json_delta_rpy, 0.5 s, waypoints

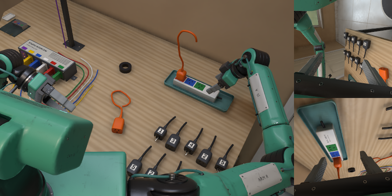R 655 -496 881, 28 43 -86, -83 55 1, 80. L 390 11 1050, -40 -77 -50, 42 33 -85, 94. Camera -145 -171 1731, 65 -5 -76, -3 -100 4

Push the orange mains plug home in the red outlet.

{"right": {"position": {"x": -6.1, "y": 0.6, "z": 9.5}, "rotation": {"roll": 0.2, "pitch": 0.1, "yaw": 0.1}}, "left": {"position": {"x": 0.4, "y": 0.0, "z": -0.2}, "rotation": {"roll": 0.4, "pitch": 0.4, "yaw": -0.1}}}
